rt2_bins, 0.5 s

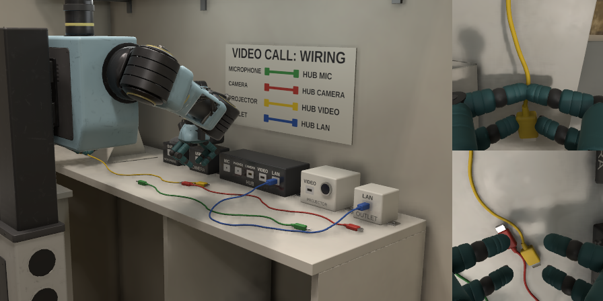R 457 121 904, -1 0 -100, 98 -18 -1, 29, tips 19 -23 109, 19 22 109, -19 22 108, -19 -22 109. L 328 534 888, 0 0 -100, -100 0 0, 0, tips 19 5 108, 19 -6 109, -19 -16 108, -19 15 107. Base. Camera -564 -1172 1297, 65 73 -20, 75 -66 0

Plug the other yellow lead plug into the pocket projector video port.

0 123 123 119 129 127 185 185 128 127 128 128 130 129 128 130 129 128 126 129 128 128 128 128 128 128 254 128 128 128 128 128 128 128 128 128 128 128 128 128 128 128
